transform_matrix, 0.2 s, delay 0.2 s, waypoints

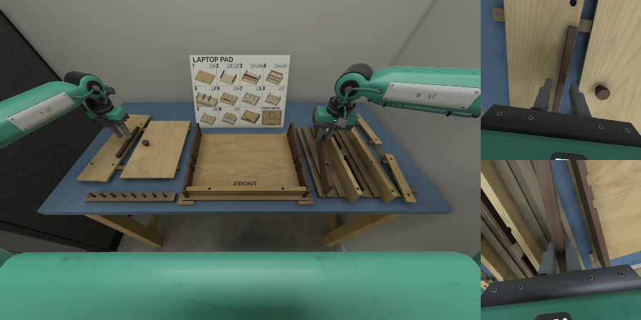R 538 -290 98, 0 0 -100, 19 98 0, 15. L 619 479 50, 0 0 -100, -7 -100 0, 29. Base. Head 0 52. Camera 130 0 505, 62 0 -79, 0 -100 0
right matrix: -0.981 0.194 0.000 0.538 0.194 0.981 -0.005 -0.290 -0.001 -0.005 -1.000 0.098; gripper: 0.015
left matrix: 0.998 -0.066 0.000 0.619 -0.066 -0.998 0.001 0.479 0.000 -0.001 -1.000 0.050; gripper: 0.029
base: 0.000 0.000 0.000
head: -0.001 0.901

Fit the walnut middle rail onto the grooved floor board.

right matrix: -0.939 0.344 -0.002 0.529 0.344 0.939 -0.005 -0.258 0.000 -0.005 -1.000 0.101; gripper: 0.000
left matrix: 0.998 -0.066 0.000 0.620 -0.066 -0.998 0.000 0.480 0.000 0.000 -1.000 0.049
base: 0.000 0.000 -0.001
